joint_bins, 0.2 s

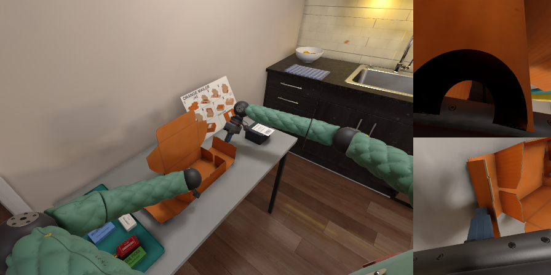R joints 67 31 -67 71 99 -82 12, 922 -114 75, -16 53 -83, -33 77 55, 0. L joints 89 45 -115 113 -148 75 -71, 805 234 39, 65 26 -72, -37 93 0, 2. Torso joints 671. Base. Camera 130 330 816, 73 -31 -61, -41 -91 -4

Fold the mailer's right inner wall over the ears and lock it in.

133 130 124 145 114 133 146 35 128 128 128 128 128 128 128 0 128 128 128 128
